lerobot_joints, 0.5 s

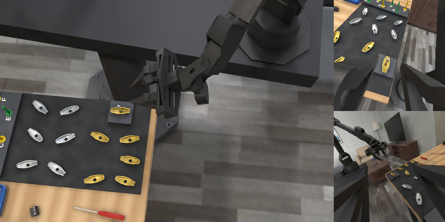R joints 29 -1 146 126 62 33, 310 -167 998, 26 96 -9, 96 -27 -9, 66. L joints 29 3 130 78 36 67, 351 173 922, 16 -75 -64, -98 -20 -2, 33. Camera 691 323 1712, -37 -9 -93, -20 98 -1
{"right_j1.pos": 28.6, "right_j2.pos": -1.3, "right_j3.pos": 146.4, "right_j4.pos": 125.8, "right_j5.pos": 62.3, "right_j6.pos": 32.8, "right_grip.pos": 100, "left_j1.pos": 29.3, "left_j2.pos": 3.0, "left_j3.pos": 130.0, "left_j4.pos": 78.4, "left_j5.pos": 35.9, "left_j6.pos": 67.4, "left_grip.pos": 50}

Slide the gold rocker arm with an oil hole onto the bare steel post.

{"done": true}
